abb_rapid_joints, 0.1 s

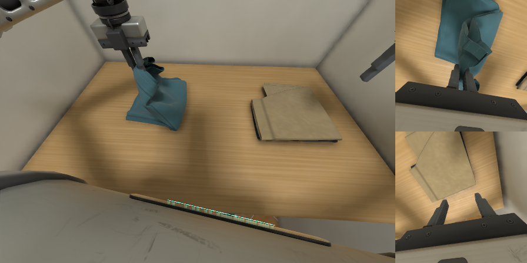R joints 122 60 -108 91 -74 99 31, 449 -346 232, 0 0 -100, -1 -100 0, 63. L joints 94 57 -79 103 -83 101 -122, 436 261 178, 1 -5 -100, 20 -98 5, 10. Torso joints 353. Base. Head 12 57. Camera 108 14 412, 53 11 -84, 20 -98 0
T_ROB_R: MoveAbsJ [121.6,60.1,-108.0,91.2,-74.4,99.2,30.6], vmax, fine, tool0;
T_ROB_R: g_MoveTo 63.1;
T_ROB_L: MoveAbsJ [93.6,56.9,-79.5,102.9,-83.4,100.6,-121.7], vmax, fine, tool0;
T_ROB_L: g_MoveTo 9.7;
Set_torso [353.0];
Set_base [0.0,0.0,0.0];
Set_head [11.6,57.2];

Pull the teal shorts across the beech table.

T_ROB_R: MoveAbsJ [121.7,60.1,-108.0,91.3,-74.5,99.2,30.6], vmax, fine, tool0;
T_ROB_L: MoveAbsJ [91.0,61.9,-79.5,103.9,-84.5,98.0,-125.5], vmax, fine, tool0;
T_ROB_L: g_MoveTo 5.9;
